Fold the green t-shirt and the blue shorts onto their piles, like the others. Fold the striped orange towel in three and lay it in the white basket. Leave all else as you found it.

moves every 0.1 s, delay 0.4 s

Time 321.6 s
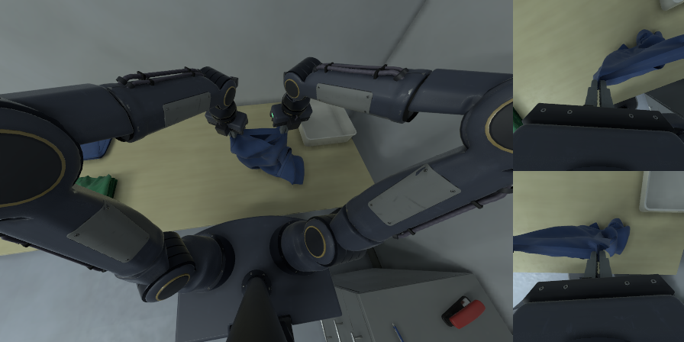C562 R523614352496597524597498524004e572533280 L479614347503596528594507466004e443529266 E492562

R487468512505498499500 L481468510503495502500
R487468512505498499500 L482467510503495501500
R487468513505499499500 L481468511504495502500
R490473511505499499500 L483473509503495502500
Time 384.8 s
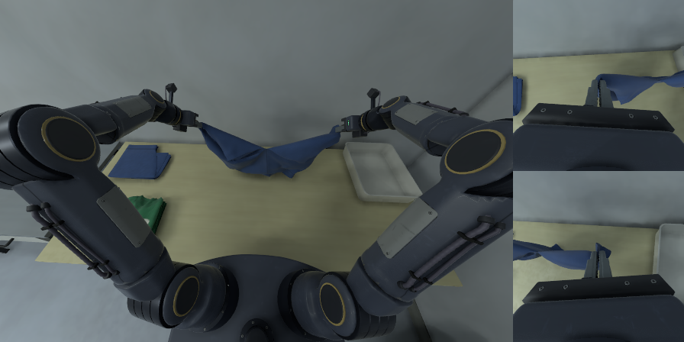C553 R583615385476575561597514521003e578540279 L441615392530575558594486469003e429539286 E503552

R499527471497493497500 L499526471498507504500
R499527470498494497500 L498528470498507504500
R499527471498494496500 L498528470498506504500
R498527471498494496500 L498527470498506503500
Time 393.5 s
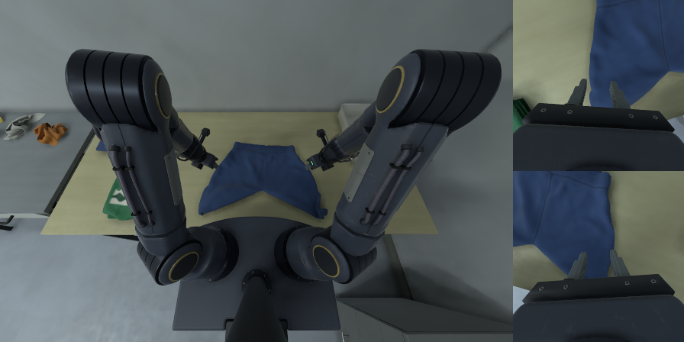C563 R561666347491596526593499537043e553539298 L452666349509596526591503459043e461540299 E500562

R487512536503510501500 L520512539503491498500
R486514536503510501500 L520515539503491498500
R487517534503509501500 L520517537503492499500
R487519534503509501500e477530521 L520519536503492499500
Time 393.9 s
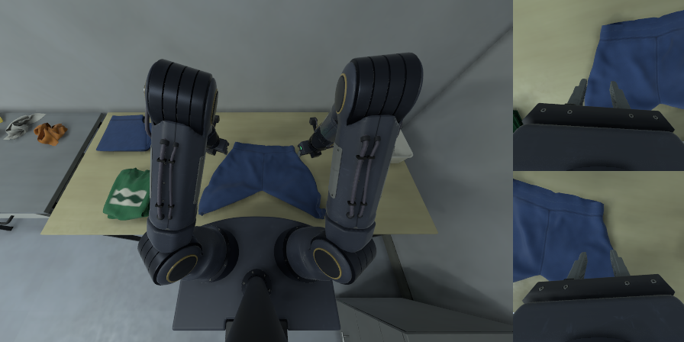C563 R555668363494595530598499522043e542546307 L461668367507595530596502472043e475549306 E500562

R488521533503509501500e476533521 L520521536503492499500
R488522531503509500500e478533519 L519522534503493498500
R491519524503507500500e485527515 L515519527503494499500
R494513515502505500500 L510513517502496499500
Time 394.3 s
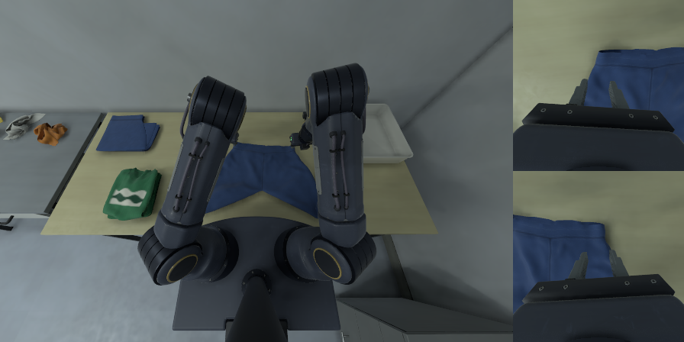C563 R550675378498594534600500508040e533556316 L470675383504594534599501484040e485562313 E500562

R498505507 L505506507
hold
R500499499
hold
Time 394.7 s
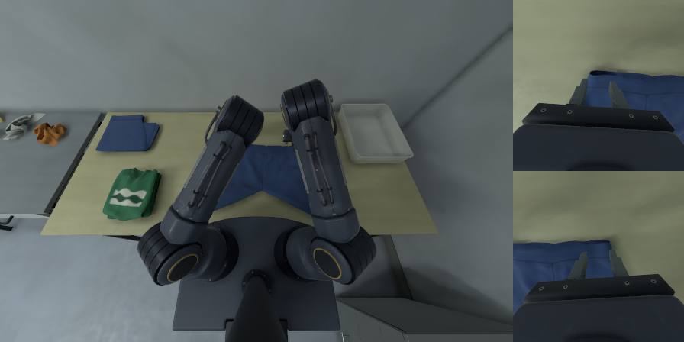C563 R546684388501593537600500497040e526568321 L477684394503593537600500492040e492575317 E500562

R500500499 L499500499
R500504499500499500500 L499504500500501500500
R501509500500498500497 L499508500500502500497
R502515500500497500500 L498514500500504500500
R502518500501495500500 L498518500500506500500
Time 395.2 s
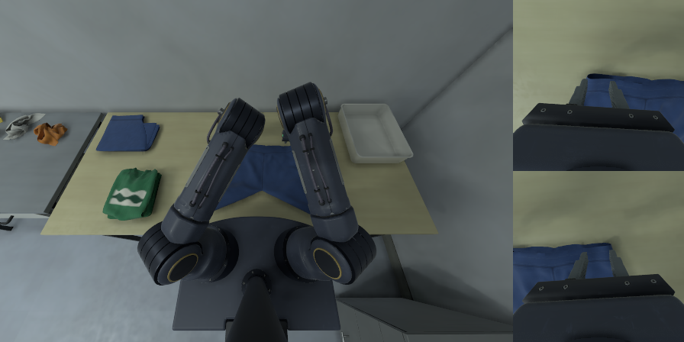C563 R546684389502593537600500497040e525569322 L477684395503593537600500493040e491576318 E500562

R501520500501495500500 L498521500500506500500
R501520500500495500500 L499520501501506500500e489514512
R501521499500495500500 L498521500501506500500
R502519500500496501500 L498520500500506500500
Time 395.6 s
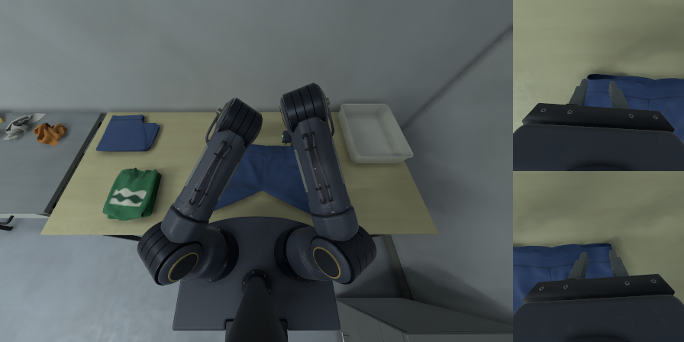C563 R546689390500593537600500500038e530571325 L476689395504593537599500489037e488578322 E500562

R502515500500497501500 L498515500500505500500
R501511499500497500500 L499511499500503500500
R500505499 L499505499
R500502499500499500497 L500502499500500500497
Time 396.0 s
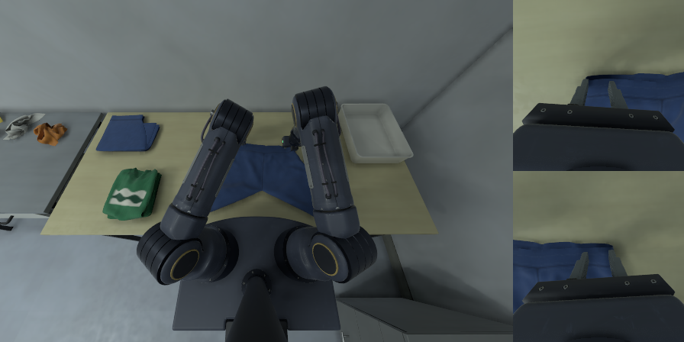C563 R547698390498593537600500507037e538577329 L476698396507593537598500480037e483583326 E500562

R500501499500500500500
hold
R500501499500500500496
hold
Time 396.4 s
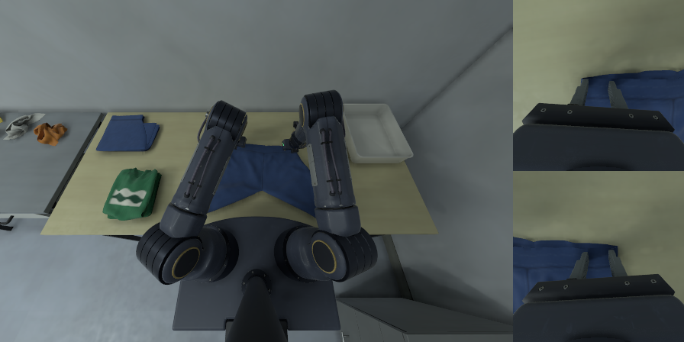C563 R547702390496593537599500510037e541579331 L475702396509593537597500476037e481585328 E500562

R500501499500500500503
hold
hold
R499501498500500500495 L500502498500500500496
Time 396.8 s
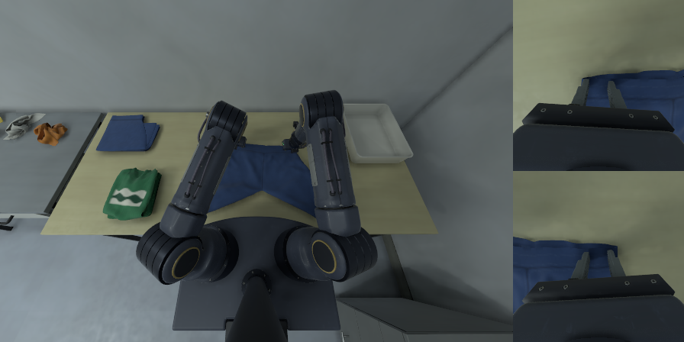C563 R547702390496593538599500511033e541579331 L476702396509593537597500476035e481585328 E500562

R498501498500500500490 L502502498500500500490
R497502498499500500490 L503502498
R496502498499500500490 L503502498500500500490
R496502498500501500491 L502502498500500500493
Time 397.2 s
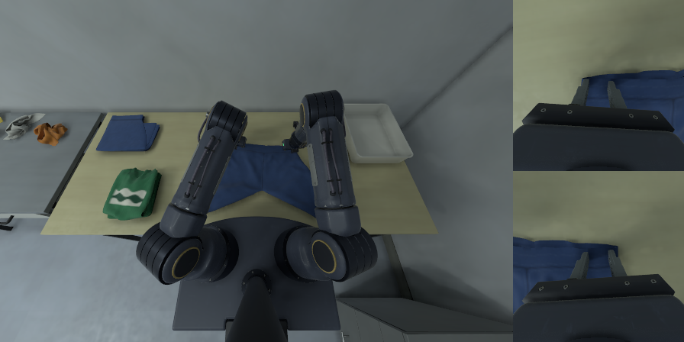C563 R547702390496593538599500511036e541579331 L476702396509593537597500476035e481585328 E500562

R496502498500501501490 L503502498499500499490
R496502498500500501490 L503502498
R496502498 L503502498500500500495
R496502498 L503502498
